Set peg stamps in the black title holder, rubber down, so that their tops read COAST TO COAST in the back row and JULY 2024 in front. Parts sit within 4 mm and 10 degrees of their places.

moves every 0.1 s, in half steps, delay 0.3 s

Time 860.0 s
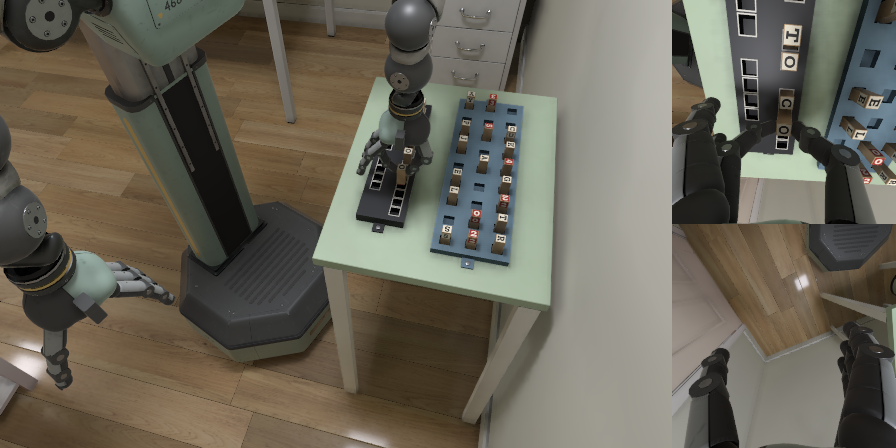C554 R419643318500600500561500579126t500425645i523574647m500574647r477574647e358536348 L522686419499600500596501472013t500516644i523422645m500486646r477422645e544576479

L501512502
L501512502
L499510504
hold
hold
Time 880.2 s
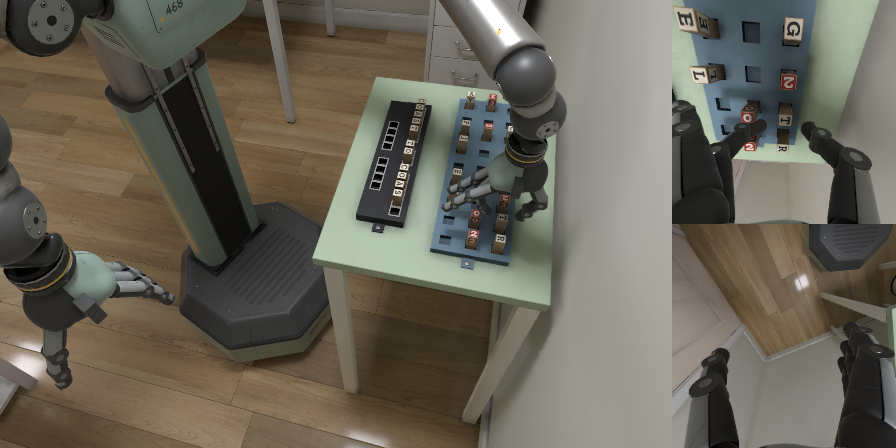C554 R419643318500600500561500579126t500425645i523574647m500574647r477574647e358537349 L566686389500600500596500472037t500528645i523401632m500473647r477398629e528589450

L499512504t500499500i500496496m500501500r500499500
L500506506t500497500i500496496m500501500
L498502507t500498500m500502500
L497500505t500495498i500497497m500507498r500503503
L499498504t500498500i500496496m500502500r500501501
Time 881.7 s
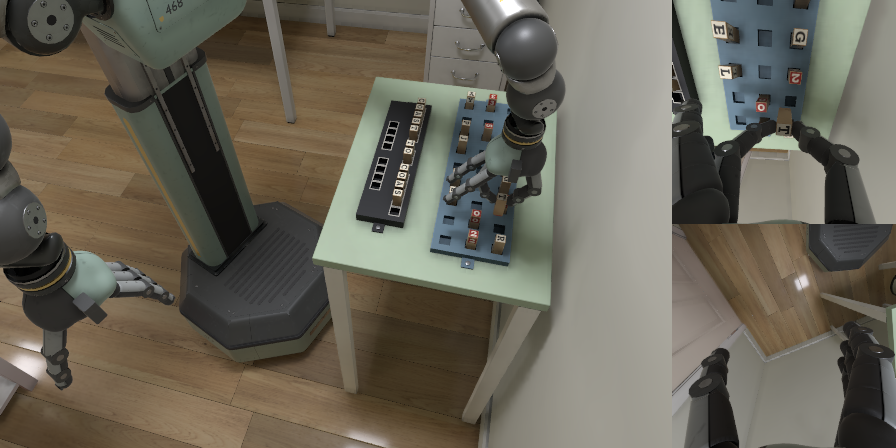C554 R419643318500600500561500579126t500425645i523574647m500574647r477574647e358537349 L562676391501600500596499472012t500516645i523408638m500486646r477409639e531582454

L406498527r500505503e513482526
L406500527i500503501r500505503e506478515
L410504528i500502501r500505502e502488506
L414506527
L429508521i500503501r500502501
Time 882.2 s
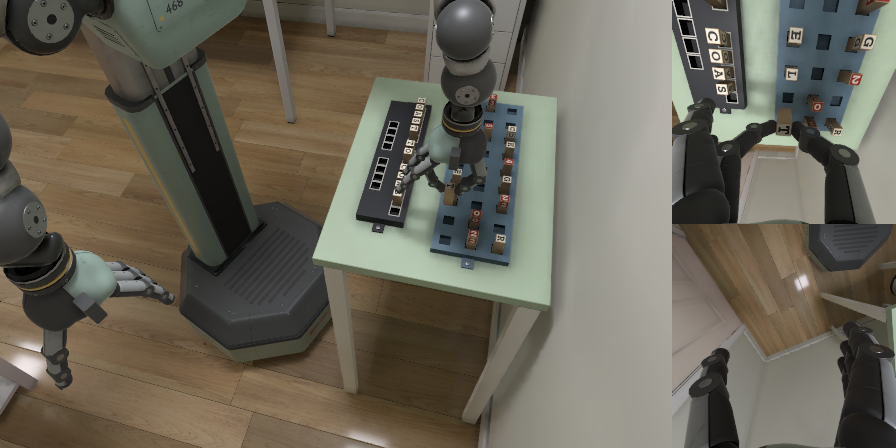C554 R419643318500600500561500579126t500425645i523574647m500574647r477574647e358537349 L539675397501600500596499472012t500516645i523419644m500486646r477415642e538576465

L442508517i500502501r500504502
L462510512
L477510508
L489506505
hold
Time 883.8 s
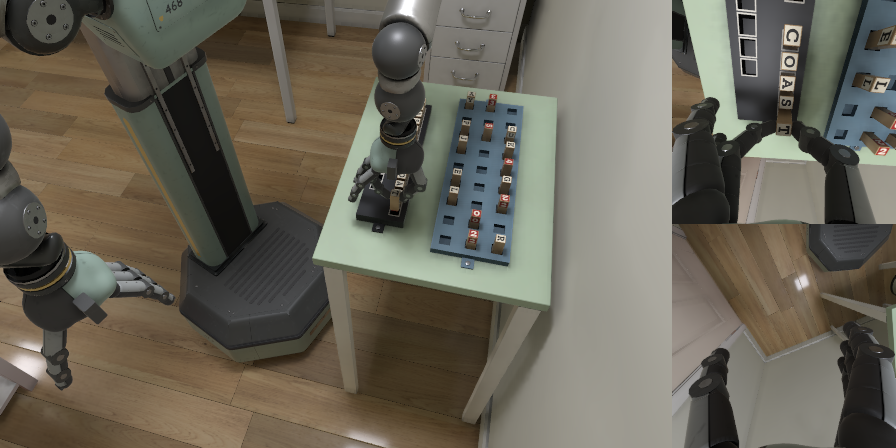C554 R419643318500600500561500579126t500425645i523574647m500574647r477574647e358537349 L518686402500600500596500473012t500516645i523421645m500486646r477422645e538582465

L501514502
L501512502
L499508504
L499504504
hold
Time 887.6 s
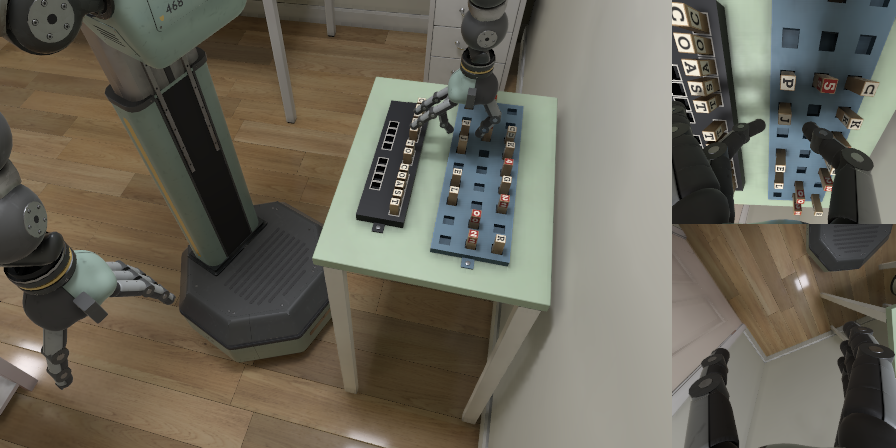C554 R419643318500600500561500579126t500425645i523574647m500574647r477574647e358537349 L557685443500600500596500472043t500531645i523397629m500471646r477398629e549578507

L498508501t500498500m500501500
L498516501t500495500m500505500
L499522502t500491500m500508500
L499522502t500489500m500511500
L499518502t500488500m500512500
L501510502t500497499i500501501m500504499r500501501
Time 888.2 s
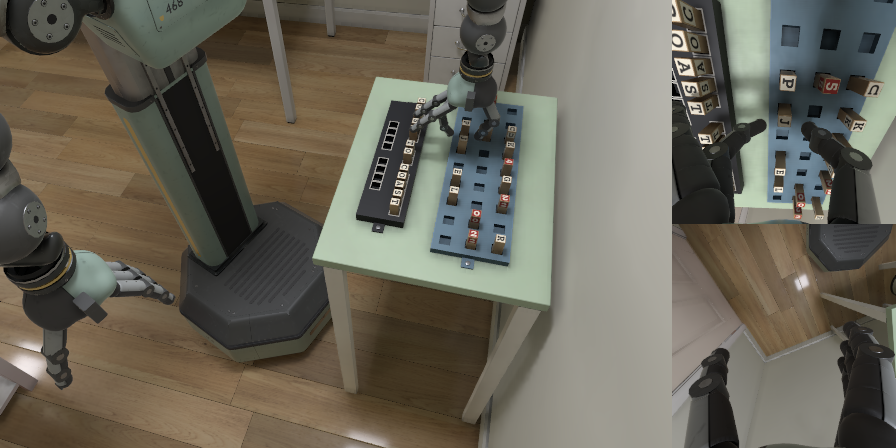C554 R419643318500600500561500579126t500425645i523574647m500574647r477574647e358537349 L557688442500600500596500472038t500529645i523397629m500473646r477398629e549579507

L499506502t500493498i500505504m500509497r500504504
L499504502t500498500i500500499m500502500r500499500
Lt500499500i500499499m500500501r500499499
L499498502t500497499i500499500m500504499r500500499
L499490502t500494498i500503503m500510496r500504503
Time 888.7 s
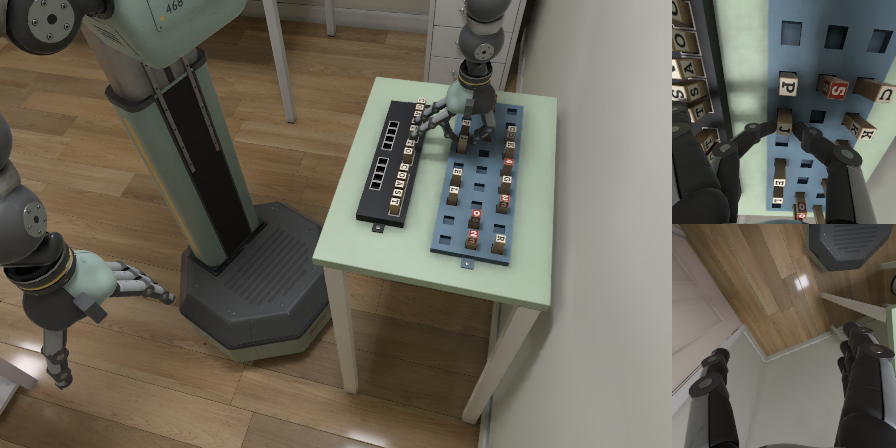C554 R419643318500600500561500579126t500425645i523574647m500574647r477574647e358537349 L557691443500600500596500472017t500518644i523399630m500484645r477398630e549581506

L499478502t500493497i500506505m500511495r500506505
L501458502t500492498i500506505m500511496r500506505
L499442502i500506505r500504503
L488436509t500493498i500506505r500504502
L474442519i500507505r500503502e495466522
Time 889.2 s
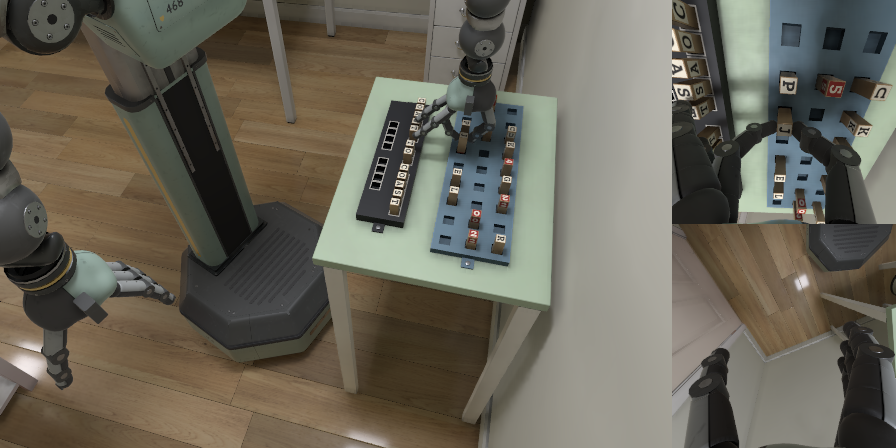C554 R419643318500600500561500579126t500425645i523574647m500574647r477574647e358537349 L556689443500600500596500472013t500517644i523402633m500486645r477406636e549580506

L456462528i500506504r500503502e496474530
L438480539r500505503
L424494549i500504502r500504502
L419498552
L419502554i500504502r500503501
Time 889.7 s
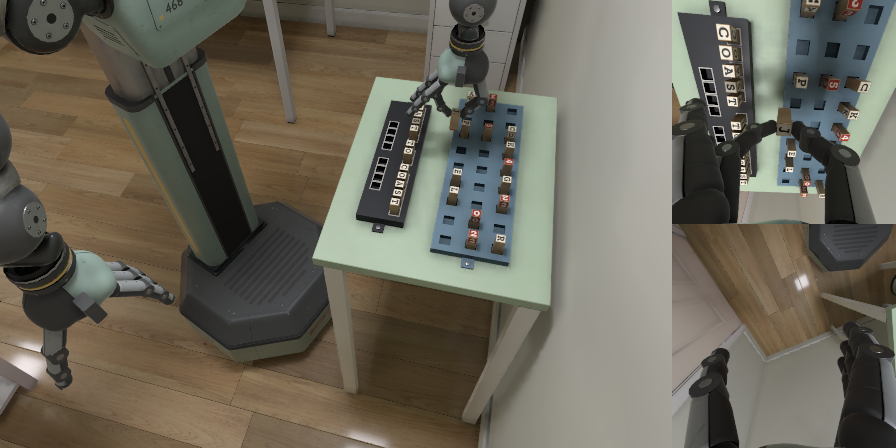C554 R419643318500600500561500579126t500425645i523574647m500574647r477574647e358537349 L550675447501600499596499472013t500516644i523411640m500486646r477411640e548572513

L421504552i500505502r500504502e495504528
L433508543i500505502r500505502e497504519
L449510532i500505502r500505502e499508511
L467512523i500504502e500510506
L481512513e502508499
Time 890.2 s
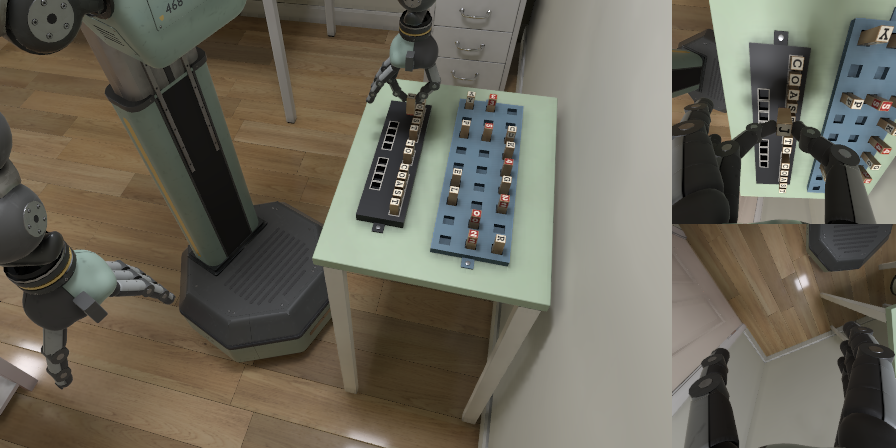C554 R419643318500600500561500579126t500425645i523574647m500574647r477574647e358537349 L530675459501600500596499472013t500516644i523416642m500486646r477417643e547573524

L491508506501500502500
hold
hold
hold
L501508502
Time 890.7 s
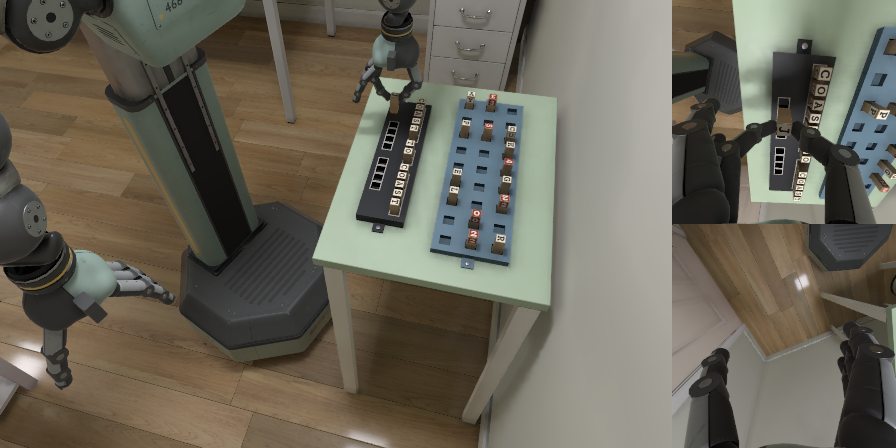C554 R419643318500600500561500579126t500425645i523574647m500574647r477574647e358536349 L522678464500600500596500472013t500516644i523422645m500486646r477422645e547575525

L501518502
L499528502
L499534502
L499530502
L499524502
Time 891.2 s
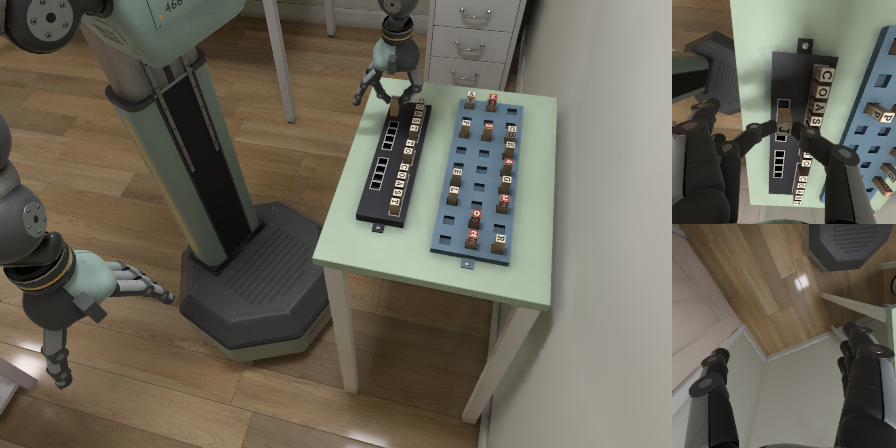C554 R419643318500600500561500579126t500425645i523574647m500574647r477574647e358537349 L522681464500600500596500472013t500516644i523422645m500486646r477422645e547576525

L499518502
L498516501
L500514500
L501514502
L499512502
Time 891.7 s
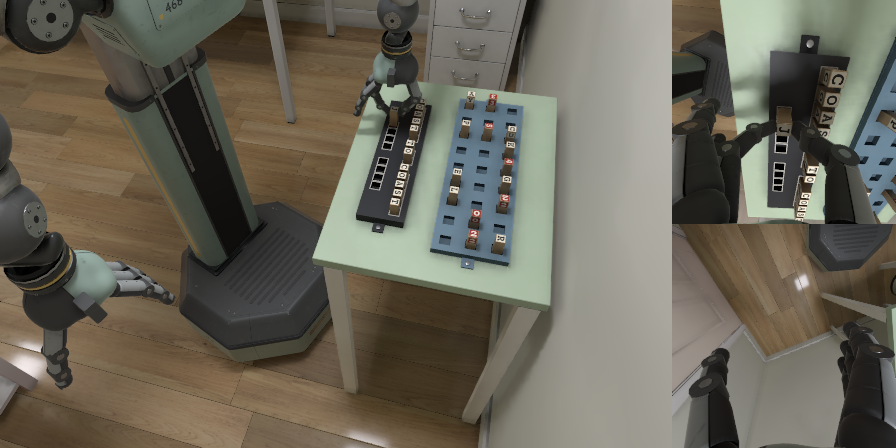C554 R419643318500600500561500579126t500425645i523574647m500574647r477574647e358537349 L522688464500600500596500472013t500516644i523422645m500486646r477422645e547581523

L499508502
hold
hold
L498502501t500495498m500509497
L498504501t500498499m500503499
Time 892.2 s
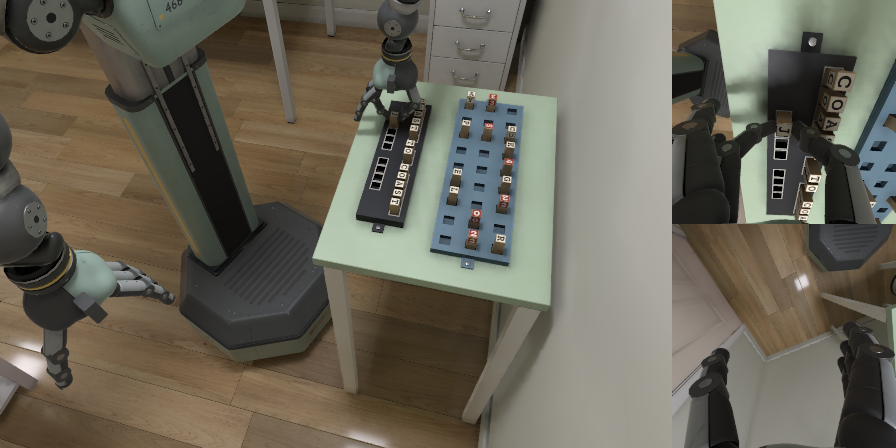C554 R419643318500600500561500579126t500425645i523574647m500574647r477574647e358537349 L522692464500600500596500472013t500516644i523422645m500486646r477422645e548583523

Lt500501500m500499500
hold
Lt500501500m500499500
Lt500501500m500499500
L501496502t500504500m500497500
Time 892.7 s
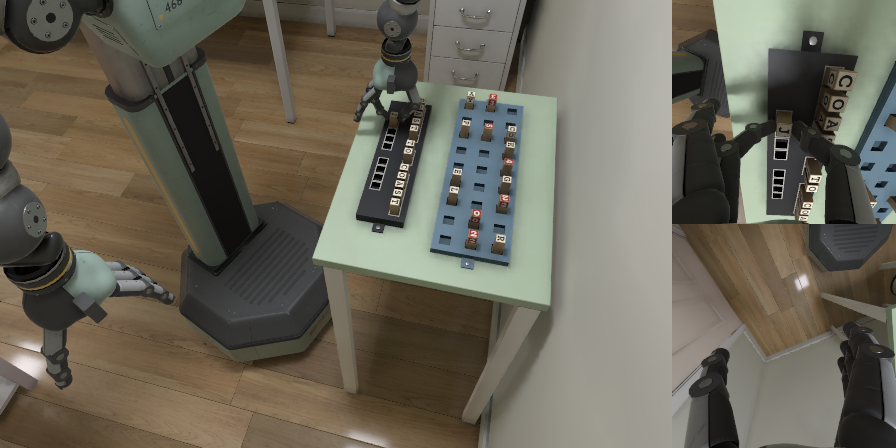C554 R419643318500600500561500579126t500425645i523574647m500574647r477574647e358537349 L522692464500600500596500472014t500517644i523422645m500485646r477422645e548583522

L501492502t500508500i500492496m500493500r500492496
L499478502t500511500i500485491m500490500r500486493
L501466502499502498500t500511501i500484490m500490501r500486492e499474502
L512458499499510498500i500484490m500493501r500487491
L524458496500518500500i500488492r500490492
L541472489500530500500t500502500m500498500r500491493
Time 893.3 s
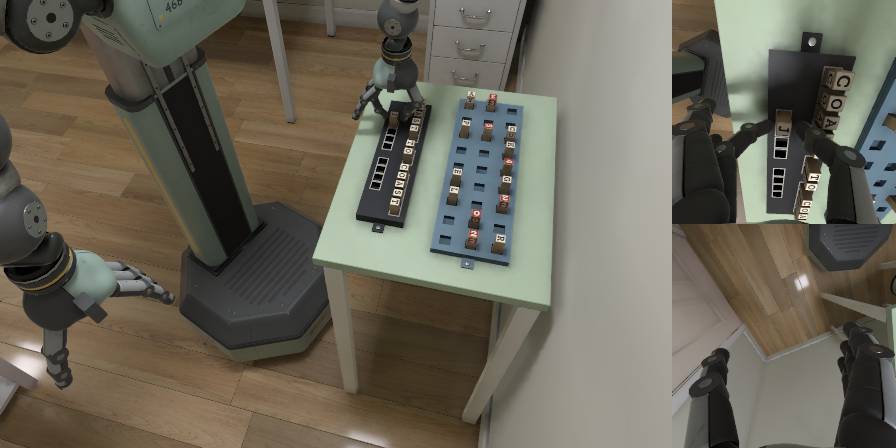C554 R419643318500600500561500579126t500425645i523574647m500574647r477574647e358537349 L522690464500600500596500472028t500524645i523416642m500478646r477415642e548583523

L559488487500542500500i500497497
L572496483500552500500
L580496481500560500500i500498498r500499499
L581496479500564500500i500498498e502486477
L581498479499562498500
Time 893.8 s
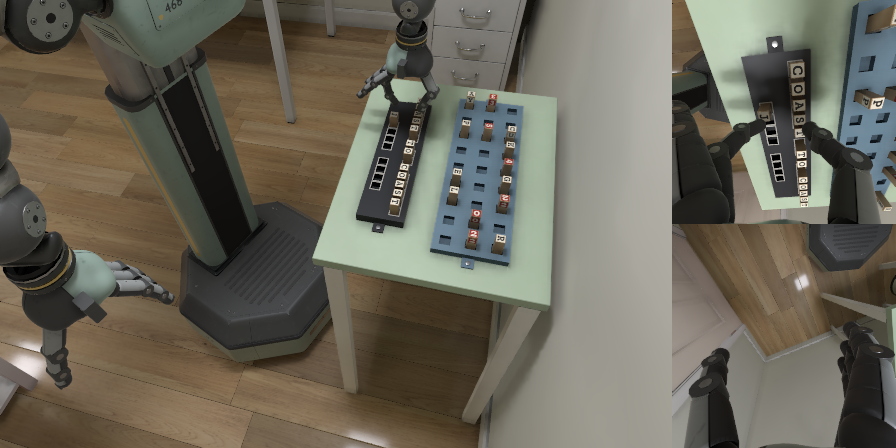C554 R419643318500600500561500579126t500425645i523574647m500574647r477574647e358537349 L531682462500600500587500451042t500531645i523399631m500471647r477399630e547577525

L581498479499562498500
L582500481499562498500
L579502479499562498500i500497498e505508465
L580504481500562500500e506512459
L578506482500560500500i500496496
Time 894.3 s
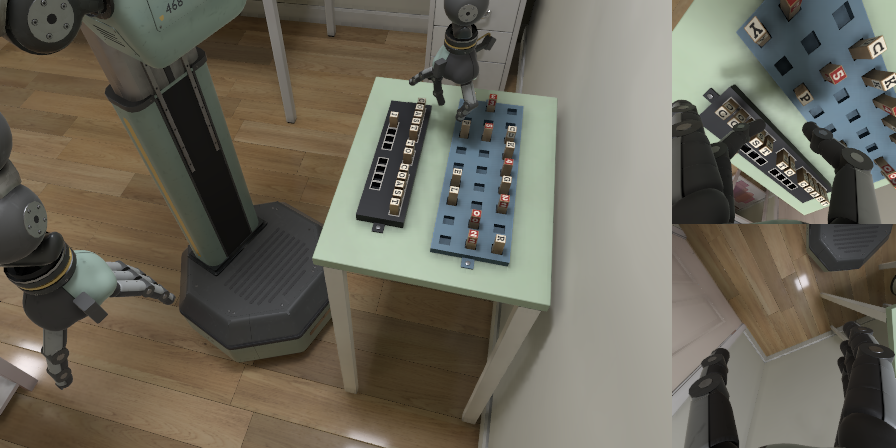C554 R419643318500600500561500579126t500425645i523574647m500574647r477574647e358537349 L553682456500600500547500412043t500531645i523402633m500471647r477398629e547574520

L575506480498556499500i500497497
L562506484499548498500
L549506489499538498500e502516468
L531506494499526498500e502522477
L516508498499514498500
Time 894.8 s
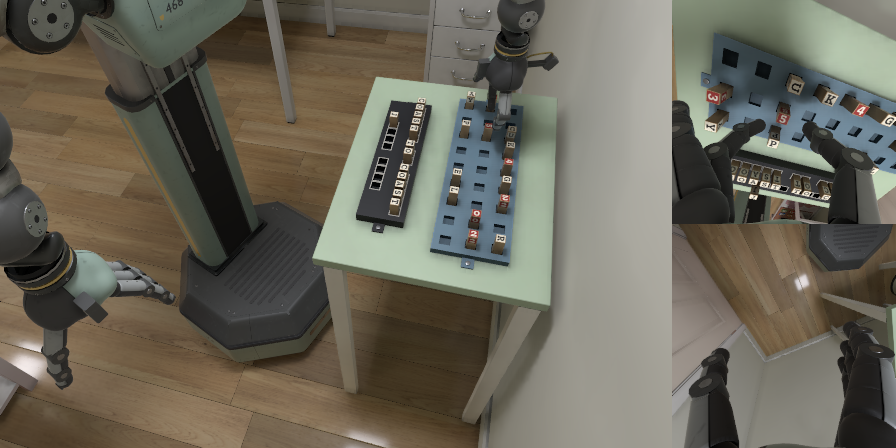C554 R419643318500600500561500579126t500425645i523574647m500574647r477574647e358537349 L573683451500600500498500400043t500531645i523399631m500471647r477398629e548575510

L506504498
L501500502
L499498502500500500500
L499498502
L499500502t500498500m500502500
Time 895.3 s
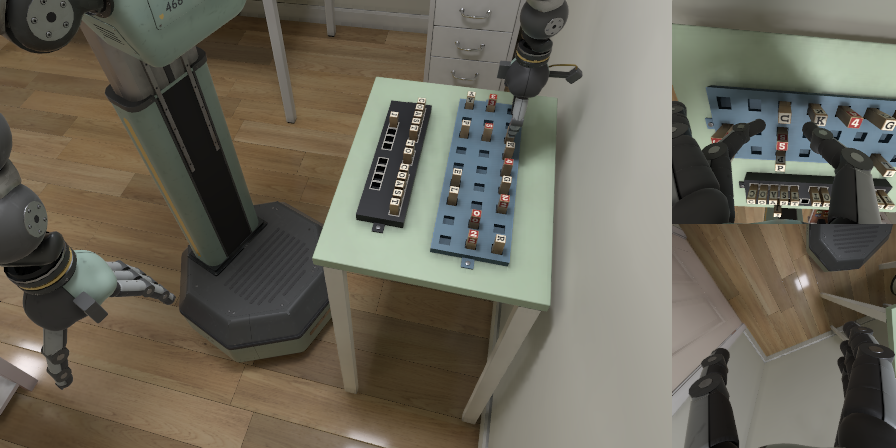C554 R419643318500600500561500579126t500425645i523574647m500574647r477574647e358536349 L583685448500600500472500404043t500531645i523398629m500471647r477398629e549578505

L498508501t500494500m500505500
L498516501t500491500m500509500
L499520502t500489500m500511500
L501520502t500488500m500511500
L501516502t500496499i500501501m500505499r500501501
L499512502t500499500i500499500m500501500r500499500
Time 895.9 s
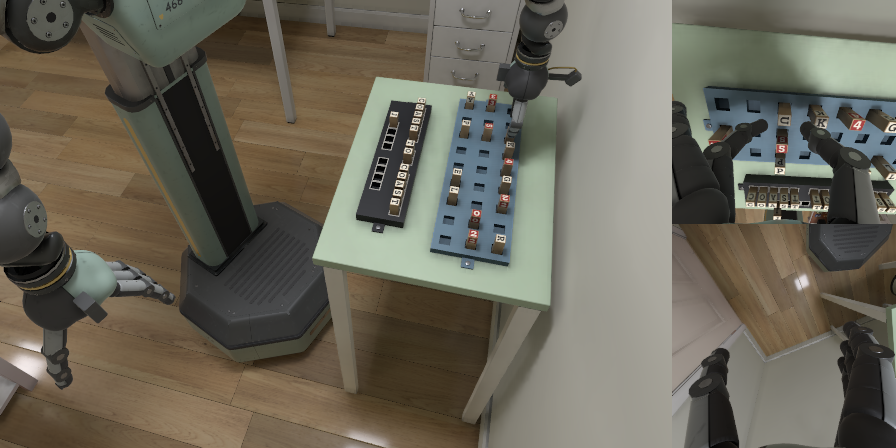C554 R419643318500600500561500579126t500425645i523574647m500574647r477574647e358536349 L583687448500600500472500404034t500527645i523398629m500475647r477398629e549579504

L499506502t500498500m500502500
L498502501t500497499m500503499
Lt500494498i500503502m500508497r500503502
L499498502t500499500i500499499m500501500r500500499
L499490502t500497499i500499499m500505499r500500499
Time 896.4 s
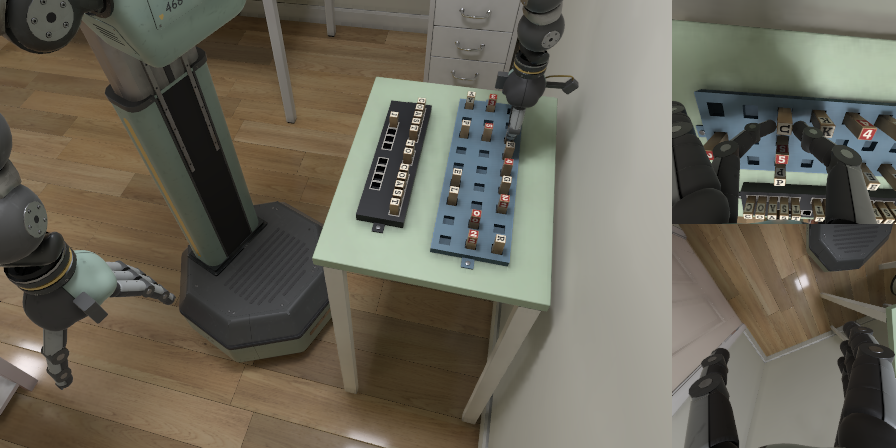C554 R419643318500600500561500579126t500425645i523574647m500574647r477574647e358536349 L583691448500600500472500404018t500519645i523397629m500483646r477397629e549581503

L499476502t500494498i500501500m500509497r500501500
L501458502t500492497i500505504m500513495r500503502
L499444502t500492497i500506505r500504503
L486438504500492500500t500492497i500505504r500503503
L473444507500482500500i500503502r500502501
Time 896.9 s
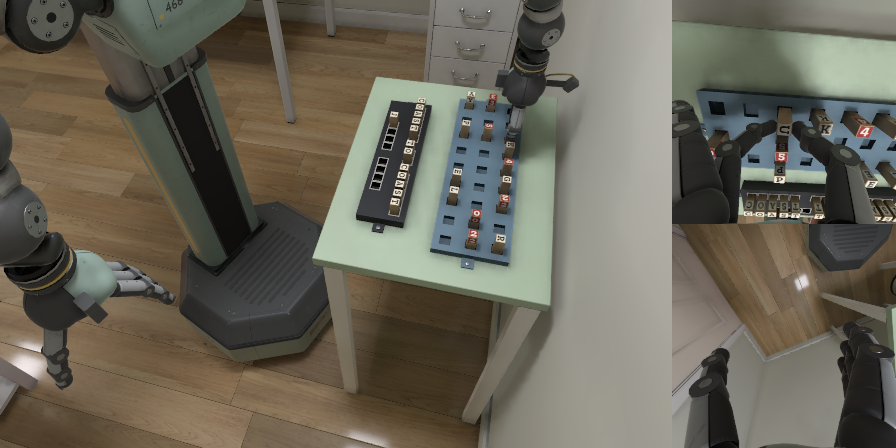C554 R419643318500600500561500579126t500425645i523574647m500574647r477574647e358536349 L583690448500600500472500404014t500517645i523400632m500485646r477402633e549580504

L455464510500468500500i500503502r500501501
L439482512500456500500r500503502
L425494516501448502500i500503502r500505503
L418496518501442502500r500503502e497504530
L413496517501438502500e497504528
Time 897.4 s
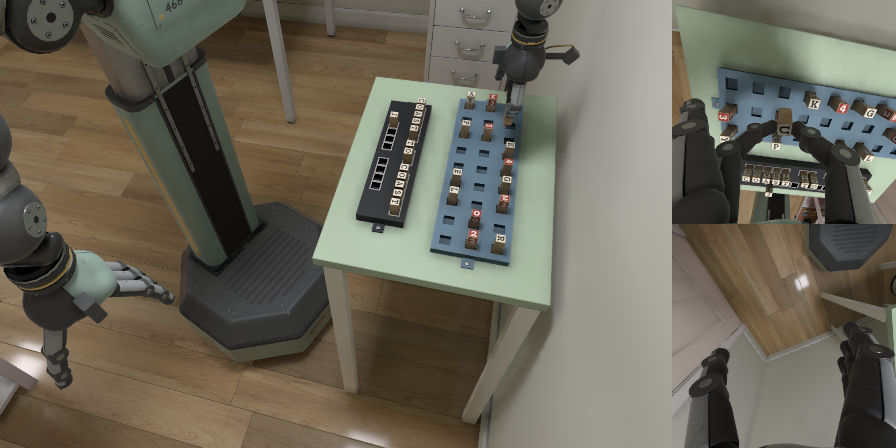C554 R419643318500600500561500579126t500425645i523574647m500574647r477574647e358536349 L578676449501600500485500401013t500516644i523410639m500486646r477410639e548574510

L415496516500438500500r500502501e497504528
L415498516500438500500r500501500
L415500516501438502500
L415504516501438502500r500502501
L415506516500438500500r500504502
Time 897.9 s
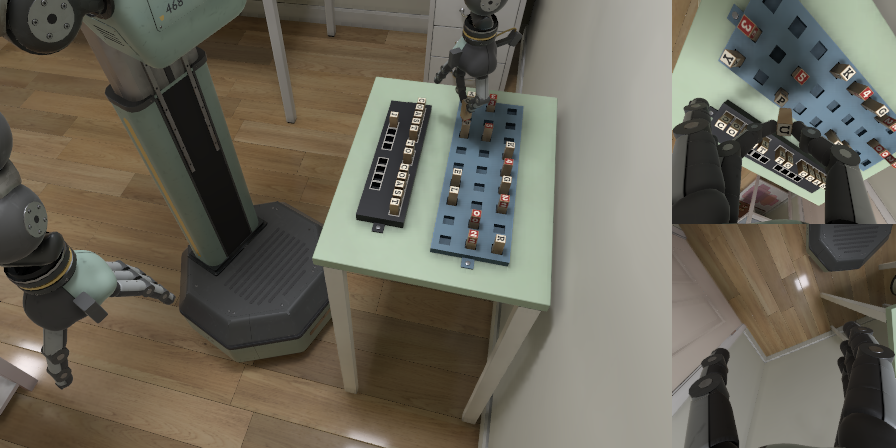C554 R419643318500600500561500579126t500425645i523574647m500574647r477574647e358537349 L556675452501600500539500408013t500516644i523413641m500486646r477414642e547575520

L417506516498442501500
L421506515499444502500
L433508513501452502500r500502501e503506487
L451508511500462500500e502504483
L467508507500474500500e503504489
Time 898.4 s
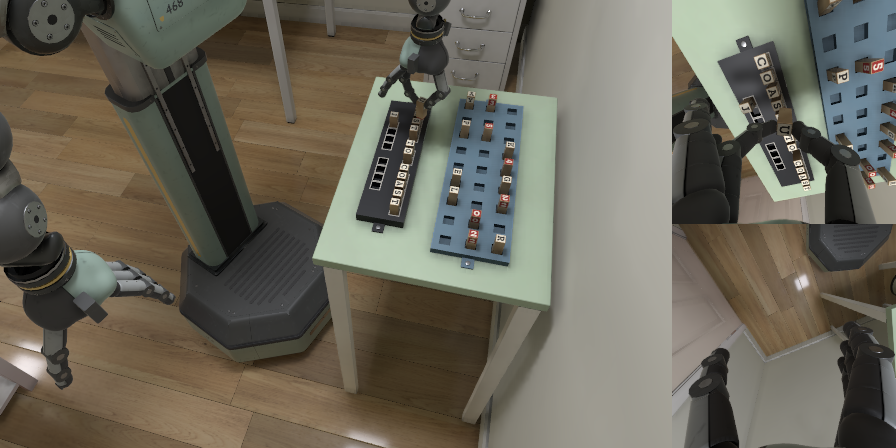C554 R419643318500600500561500579126t500425645i523574647m500574647r477574647e358537349 L533676456501600500582499443013t500516644i523413641m500486646r477418643e547578523

L481508505501486502500
L491506504
L497500503
hold
hold
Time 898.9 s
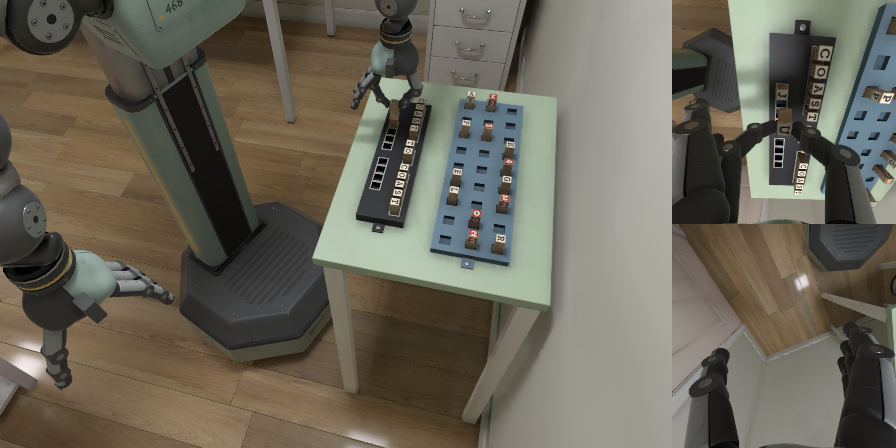C554 R419643318500600500561500579126t500425645i523574647m500574647r477574647e358537349 L521678458500600500596500471013t500516644i523413641m500486646r477420644e548580520

L499508502498498501500
L497518503498496501500
L497528503
L499532502
L499530502
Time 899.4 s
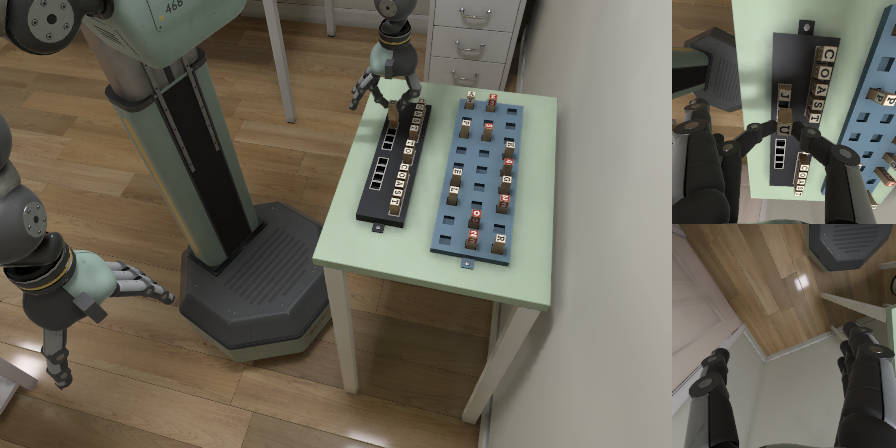C554 R419643318500600500561500579126t500425645i523574647m500574647r477574647e358537349 L520678458500600500596500471013t500516644i523413641m500486646r477420644e548580520

L498524501
L499518502
L499514502
L499514502
L499514502
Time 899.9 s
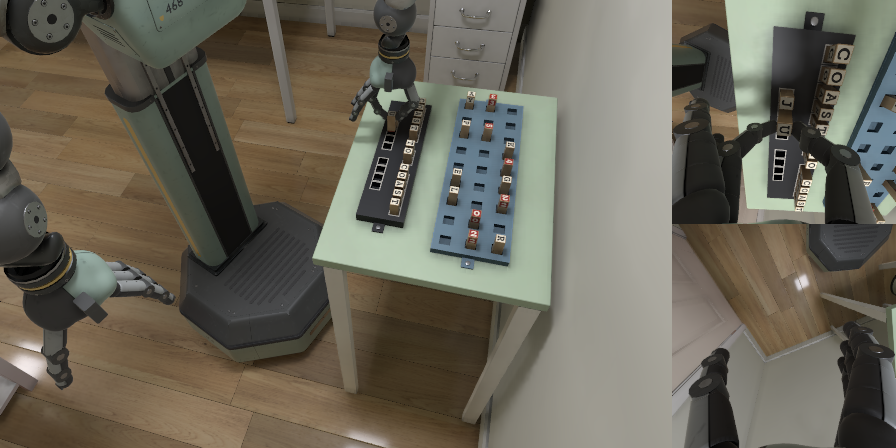C554 R419643318500600500561500579126t500425645i523574647m500574647r477574647e358537349 L520687458499600500596500473013t500516644i523413641m500486646r477420644e548585519

L499512502
L501508502
L501504502
hold
hold
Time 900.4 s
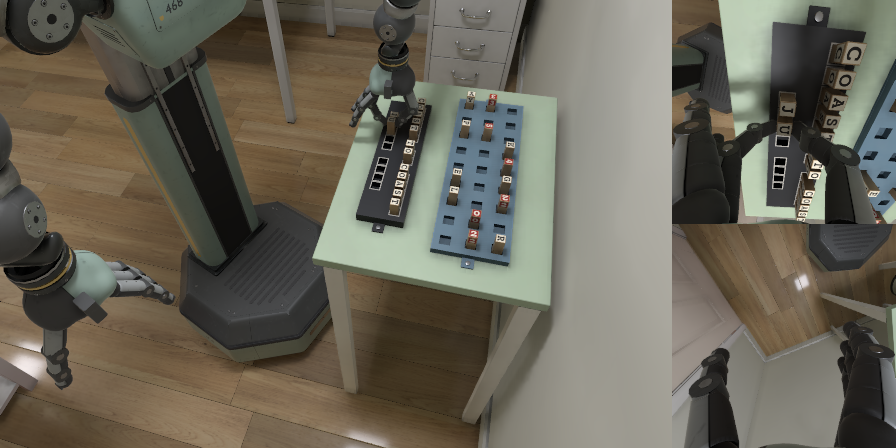C554 R419643318500600500561500579126t500425645i523574647m500574647r477574647e358537349 L520691459500600500596500473013t500516644i523413641m500486646r477420644e548588519

L499500502t500494498m500509497r500501500
L499502502t500498499m500503499
Lt500501500m500499500r500499500
Lr500499500
Lt500501500m500499500
Lt500501500m500499500
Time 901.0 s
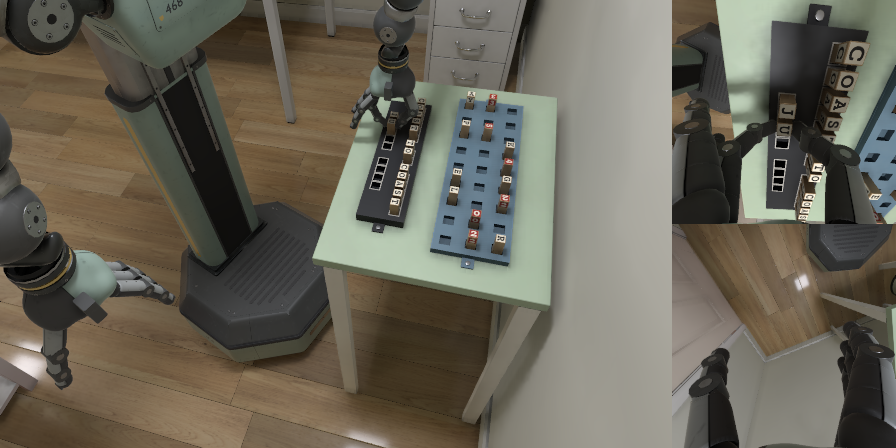C554 R419643318500600500561500579126t500425645i523574647m500574647r477574647e358537349 L520692459500600499596500473013t500517644i523413641m500486646r477421645e548588519

L498498501t500503500m500497500
L498492501t500508500i500495497m500493500r500493496
L499478502t500510500i500492494m500490500r500488493
L501466502t500511500i500489492m500489500r500484489
L506458490i500490492r500486490e500472492
L512458476i500492493r500490492e501470479
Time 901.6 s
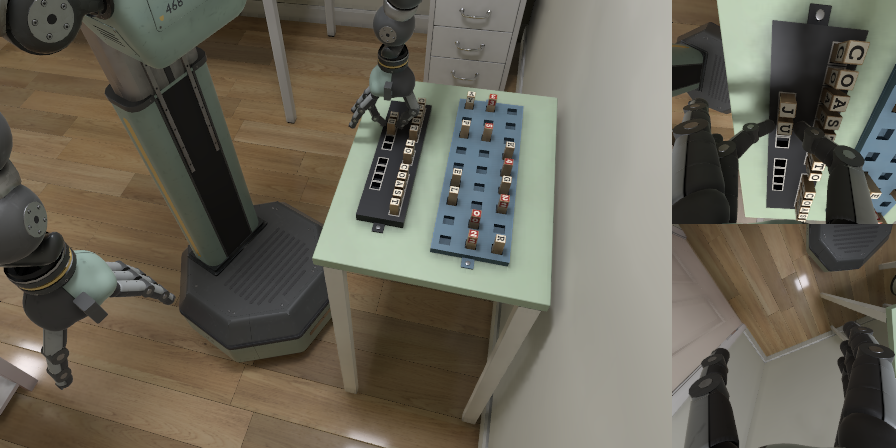C554 R419643318500600500561500579126t500425645i523574647m500574647r477574647e358537349 L520691459500600499596500473021t500521645i523412641m500482646r477418644e548588518

Re503500497 L522472459r500493495e503480464
L529486445i500496496
L535494431i500497498
L538500426r500499499
L541498421i500496496
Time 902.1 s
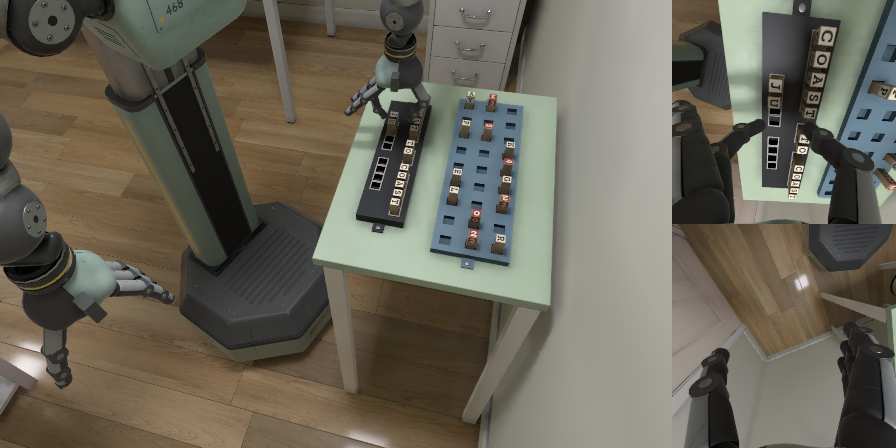C554 R419643318500600500561500579126t500425645i523574647m500574647r477574647e358537349 L524682452500600499596500473042t500531645i523402633m500471646r477398630e549582516

L541500421
L543502418499502498500i500498498e493498425
L541502421e488494423
L540504425e485504427
L538506432e485506436
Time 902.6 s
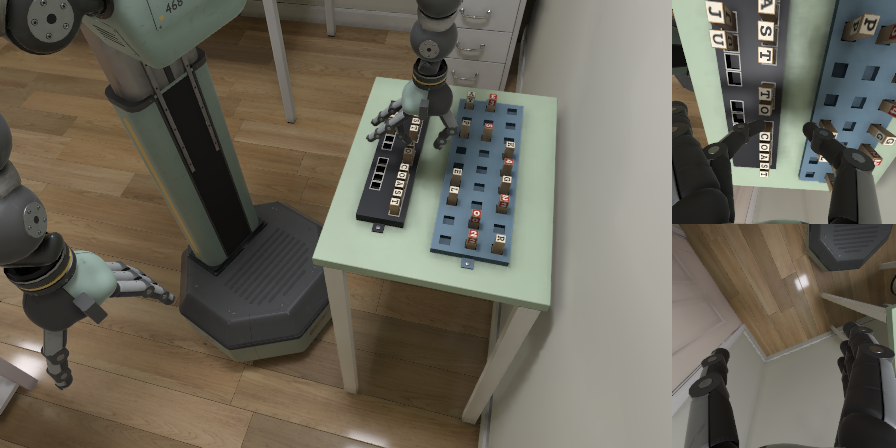C554 R419643318500600500561500579126t500425645i523574647m500574647r477574647e358537349 L535682431499600500596501473043t500531645i523398629m500471646r477399631e549582499

L532508442e485506442
L525506452e485506450
L515508471e489514468
L509506485e495508481
L503504497e497502490
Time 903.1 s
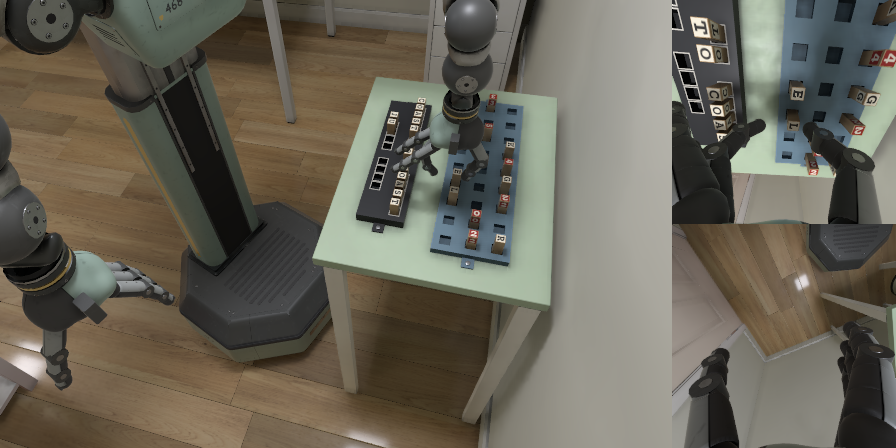C554 R419643318500600500561500579126t500425645i523574647m500574647r477574647e358537349 L545684411500600500596500472043t500531645i523397629m500471646r477399631e545582480

Le499504496
hold
hold
L499508502t500499500m500501500
L499516502t500495500m500505500
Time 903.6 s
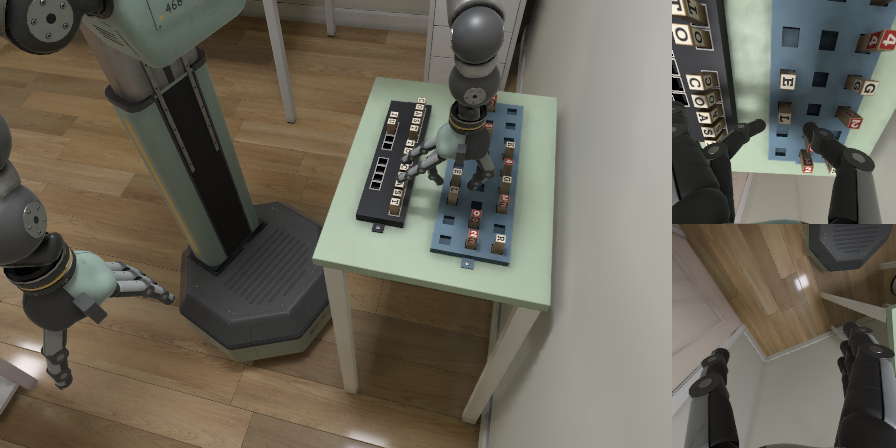C554 R419643318500600500561500579126t500425645i523574647m500574647r477574647e358537349 L547685408500600500596500472043t500531645i523397629m500471646r477399631e543584475

L499522502t500492500m500508500
L501522504t500489500m500511500
L501518504t500489500m500511500
L501512502t500499500m500502500
L499506502t500496499i500503502m500506498r500500499
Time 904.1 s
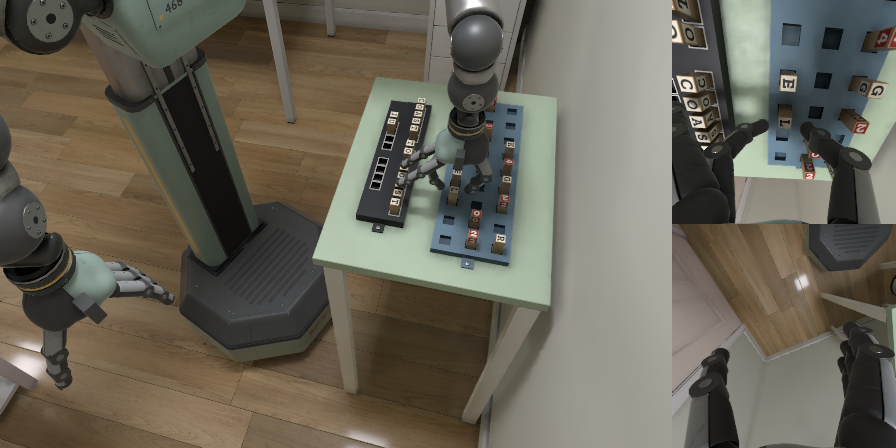C554 R419643318500600500561500579126t500425645i523574647m500574647r477574647e358537349 L547688408500600500596500472036t500528645i523397629m500475646r477399630e543585475

L499502502t500498500i500500501m500502500r500499499
L499500502t500496500m500504500r500498498
L499498502t500497501m500502501
L499490502t500501500m500501500
L499478502t500498499i500502502m500505498r500498498
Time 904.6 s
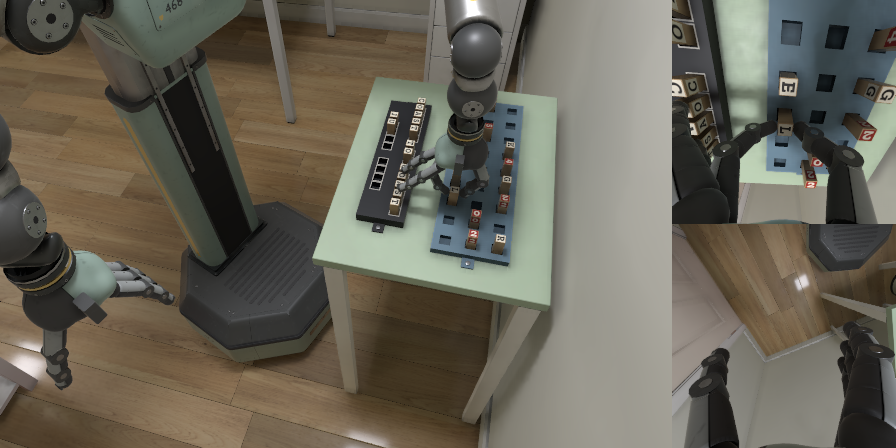C554 R419643318500600500561500579126t500425645i523574647m500574647r477574647e358537349 L547692408500600500596500472017t500520644i523399630m500485646r477401632e543587474

L501458502t500494498i500506505m500510496r500502501
L499442504t500492497i500506505m500511495r500505504
L492438517i500506505m500510496r500506505e504456515
L483442529t500492497i500506505m500510496r500505503e504446522
L473460548i500507505r500503502e508456537
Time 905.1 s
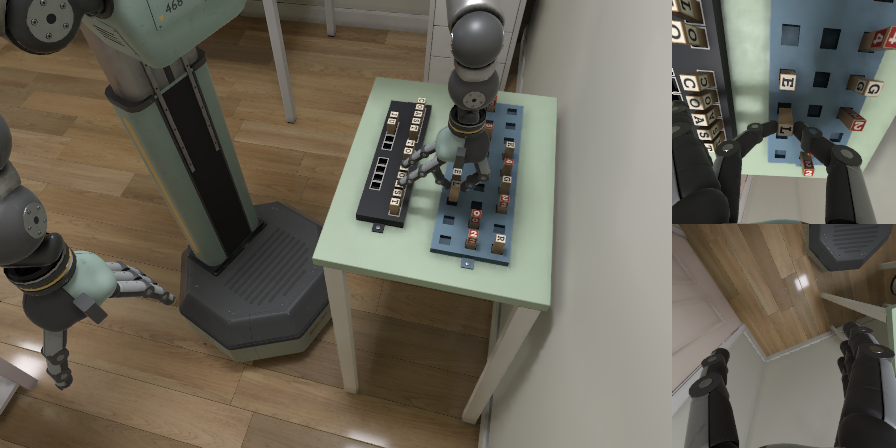C554 R419643318500600500561500579126t500425645i523574647m500574647r477574647e358537349 L547687408500600500596499472014t500518645i523399631m500487646r477401633e543585475

L462480566i500507505r500502502
L453494581i500506504r500505503
L448496586i500506504r500504502
L447498588r500501500
L446500587
